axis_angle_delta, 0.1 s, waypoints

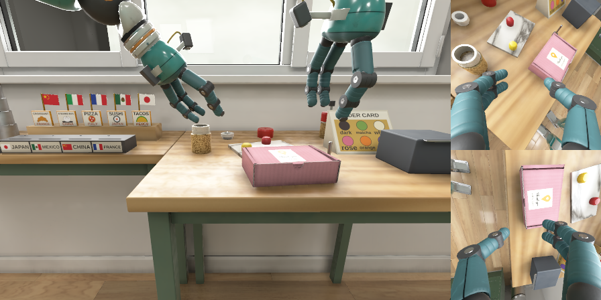R 544 -106 151, 19 5 -98, 95 22 20, 53, tips 0 -36 145, 12 35 146, -12 35 146. L 608 111 128, 37 -55 -75, -68 -71 18, 60, tips 0 39 145, 12 -38 147, -12 -38 146. Base. Head 8 16. Camera 185 13 173, 95 13 -28, 14 -99 0

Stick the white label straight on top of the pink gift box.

right position: -0.2 0.0 0.1; rotation: -0.15 0.99 0.00 0.4; gripper: 5.4; thumb: 0.0 0.0 0.0
left position: -0.1 0.1 0.1; rotation: 0.85 0.43 -0.31 0.5; gripper: 5.9; thumb: 0.0 0.0 0.0; index: 0.0 0.0 0.0; middle: 0.0 0.0 0.0
base: 0.0 0.0 0.0
head: -0.8 0.1
